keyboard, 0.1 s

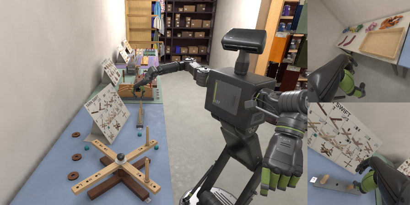R -104 573 1350, -1 100 1, -98 -1 21, 28, tips 15 25 124, 23 68 125, 6 68 125, -10 40 66, -21 39 59. L 292 398 373, 0 100 0, 57 0 82, 38, tips 15 -11 114, 15 -83 115, 6 -43 74, -10 -40 66, -21 -39 59. Base. Camera 772, 1 42 91, 100 -1 0

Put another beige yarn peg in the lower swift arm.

R> d5 f4 w17 e1
